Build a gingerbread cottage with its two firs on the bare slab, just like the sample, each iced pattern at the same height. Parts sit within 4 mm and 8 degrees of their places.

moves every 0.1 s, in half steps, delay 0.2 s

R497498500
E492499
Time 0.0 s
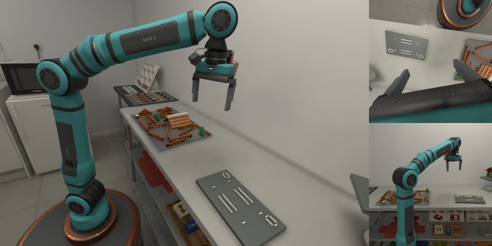C525 R525545379500600500421500561110

E471498
E440496
E407494
E378492
E357491
E347490
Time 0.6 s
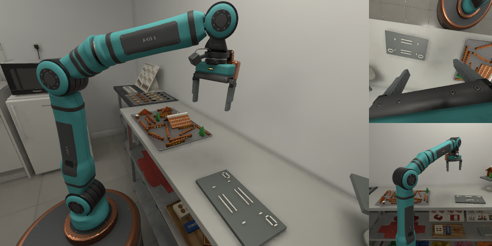C525 R525545379500600500421500561110

E348491
E361491
E384493
E415494
E450497
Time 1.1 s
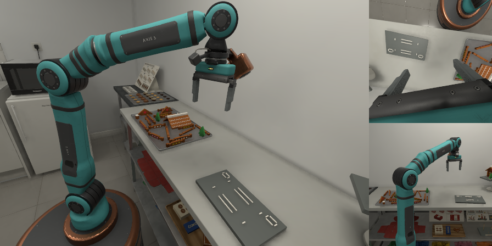C525 R525545379500600500421500561110

hold
hold
hold
hold
hold
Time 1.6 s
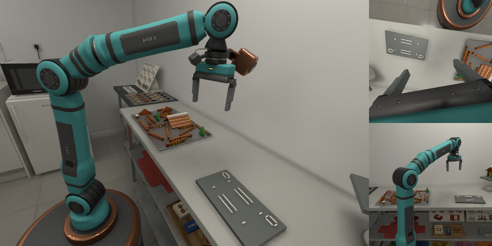C525 R525545379500600500421500561110

hold
R523512500500506500500
R553528500500514500500
R586548499500522500500
R607558498502526499500
R618564499500528497500
R622566501500530497500
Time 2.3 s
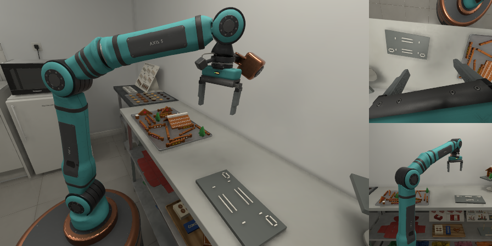C525 R532549379500600500425500566110

R624568501499530499500
R622568501500530500500
R624570500500530500500
R623568500501530498500
R624568500499530497500
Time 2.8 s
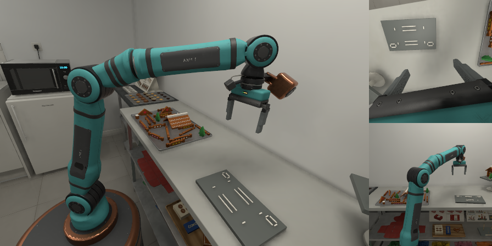C525 R557563379500600500440500580110

R622568501499530497500
R616566501500530500500
R607560500500526500500
R586546499500520500500
R560532501499514497500
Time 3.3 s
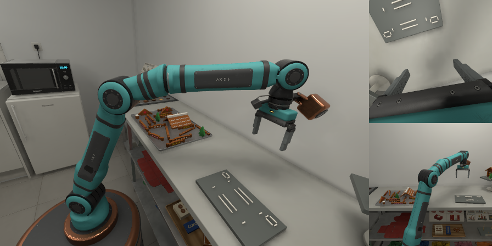C525 R583577379500600500459500591110

R532516499
R513504500501504498500
hold
hold
hold
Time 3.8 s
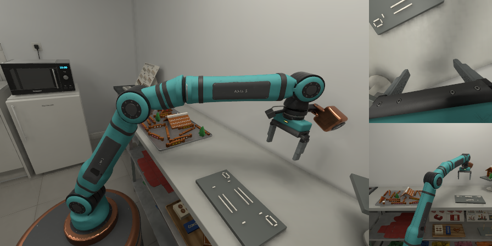C525 R596584379500600500469500595110

R498498499
hold
R496496499
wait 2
E507503
E528511
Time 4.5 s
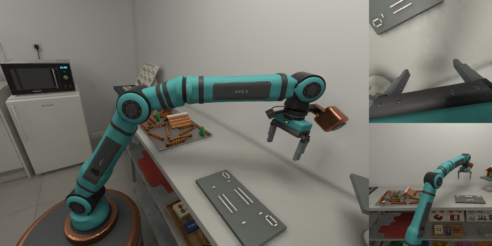C525 R596584379500600500469500595110

E560524
E594538
E623550
E641558
E647560
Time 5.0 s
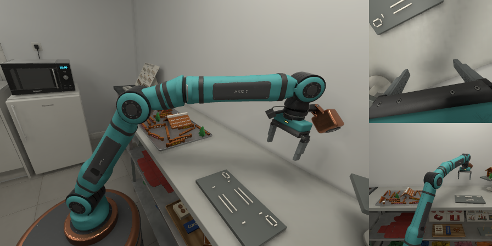C525 R596584379500600500469500595110

E638557
E617548
E586535
hold
hold
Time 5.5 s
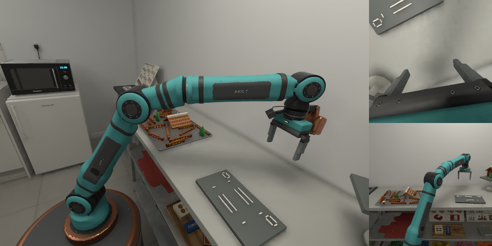C525 R596584379500600500469500595110

hold
hold
hold
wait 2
R488484511500510500460
R479472525500520500460
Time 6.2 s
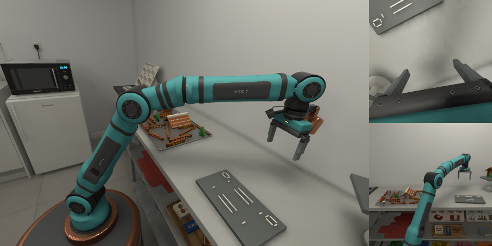C525 R596584379500600500469500595110

R462470553500532500460
R445480578500538500460
R432492599500542500469
R424502611500542500500
R421506616500542500500
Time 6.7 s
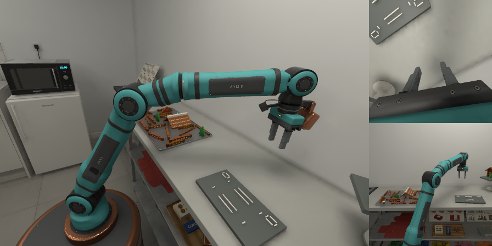C525 R592581386500600500483500599039

R420510620500542500500
R420510621500542500500
R421510620500540500500
R420510620502540500500
R420508620502540500500
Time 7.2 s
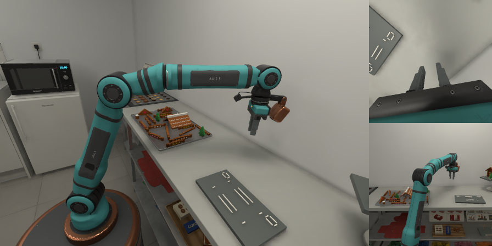C525 R576583410500600500514500599029

R419508620502542500500
R421510620500542500500
R420510619500540500500
R421510620501540502500
R419510620503540501500
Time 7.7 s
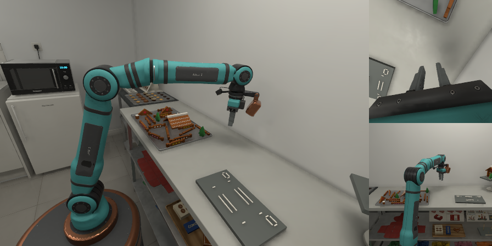C525 R560585435500600500542500591029

R418512620503540501500
R419514619502542499500
R422520617500542500500
R433540605500544500500
R442562586501544501500
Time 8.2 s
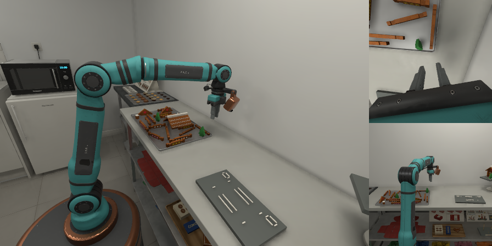C525 R544588459500600500566500575029

R460586558502534501500
R476598532502522501500
R488590514
R494568506
R497538501
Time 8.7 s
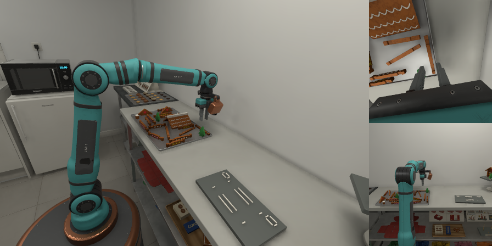C525 R534602476500600500584500555029

hold
hold
hold
hold
R497514501
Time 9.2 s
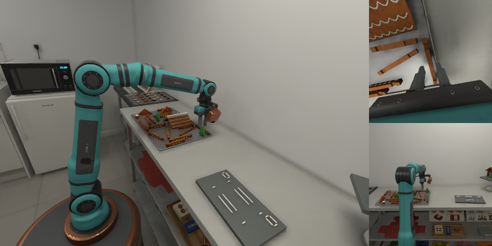C525 R534611477500600500585500553029

R498528499
R498532499
R497522498
R497510501
hold
hold
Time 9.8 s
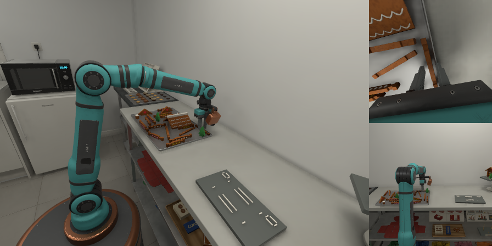C525 R534616476500600500585500553029

R498498499500500500488
hold
hold
hold
R496498500498500499484
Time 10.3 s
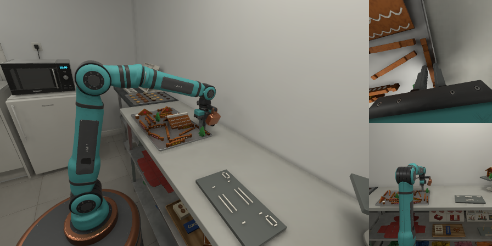C525 R534616477500600500585500553016

hold
hold
hold
R498494499
R498470499
R499438497
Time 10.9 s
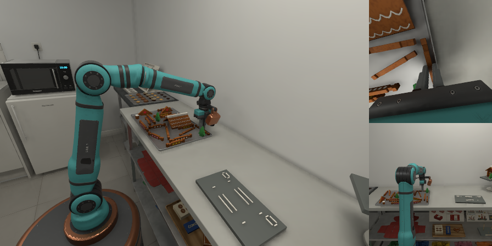C525 R533616476500600500585500553011

R500402488501500498500
R503384473
R510392440500502500500
R514414410500502500500
R519444382500504500500
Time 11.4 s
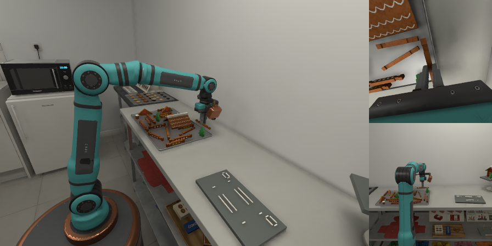C525 R534604475500600500585500553011

R523466368
R524484362
R524496360498502499500
R524504360
R525508358498504499500
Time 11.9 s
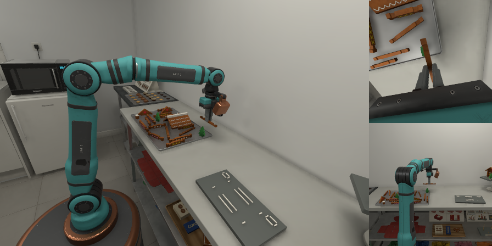C525 R538592452500600501586500552011

R524510358
R523510358
R524512359497502501500
R524512359
R525514360498502499500
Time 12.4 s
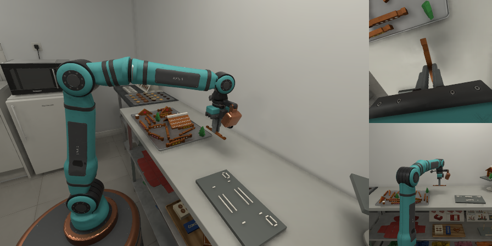C525 R544594424500600501587499550011

R525514360500502500500
R525514360498504499500
R525514358
R524514358
R525514359498502499500
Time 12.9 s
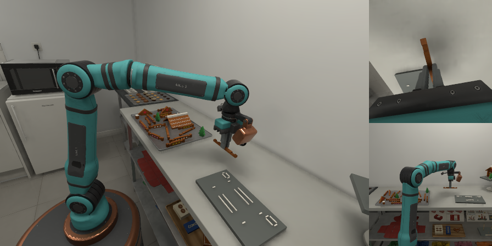C525 R549597395500600501587500549011

R525516359
R524520363500502500500
R522532375500504500500
R518548394
R511552429
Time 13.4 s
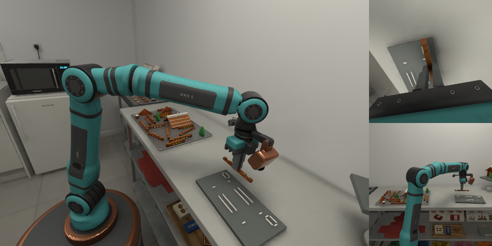C525 R555600366500600500588500547011

R505548460
R501532485
R498516495498500499500
hold
hold
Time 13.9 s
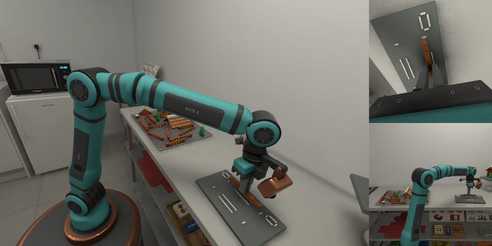C525 R558610352500600500589500546011

hold
R498502499
R498506499502500501500
R498508499
R498508499
R497506501
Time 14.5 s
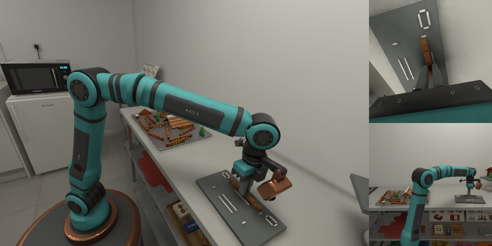C525 R558611352500600500589500546011

R497506501
R497506501
R498508499
hold
hold
